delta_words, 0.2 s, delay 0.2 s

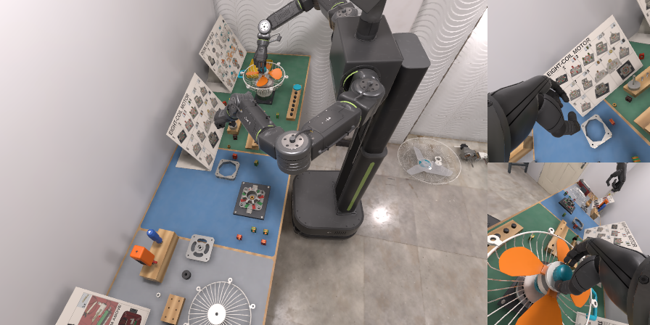R 19 927 1250, 0 100 0, -33 0 -95, 36, tips 14 14 104, 20 62 105, 5 63 104, -8 34 54, -18 33 49. L -147 816 756, 4 99 13, 95 0 -32, 12, tips 14 -22 90, 15 -56 92, 5 -37 62, -8 -34 55, -18 -34 49. Base. Camera 1127, -8 82 57, 100 9 0

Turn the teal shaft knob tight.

R right 1 down 1 away 2 ccw 16 open 2t498499500i500502501m500502501r500500501l500500501 L left 1 close 1t500500500i500500500m500500500r500500500l500500500 B500500500
